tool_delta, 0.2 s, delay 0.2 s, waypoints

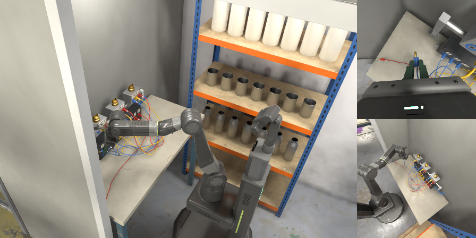R -339 1257 1170, -37 93 -7, -19 0 98, 12. Base. Camera 2256, 3 66 75, 100 -4 0

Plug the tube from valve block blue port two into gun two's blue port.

R495530473487500531488 B500500500
